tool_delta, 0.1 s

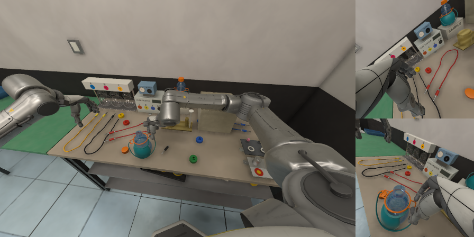R -146 483 405, -28 95 -15, -42 2 91, 8, tips 17 35 123, 18 69 124, 7 49 68, -11 46 60. L -433 385 435, 0 100 0, -10 0 -99, 87, tips 10 1 134, 25 -102 136, 7 -103 136, -11 -103 132. Base. Head -18 42. Camera 602, 0 67 74, 100 0 0

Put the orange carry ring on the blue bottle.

R494500518500500500492t501516493i503484492m500500500r500500500 L500500500500500500501t500500500i500500500m500500500r500500500 B500500500
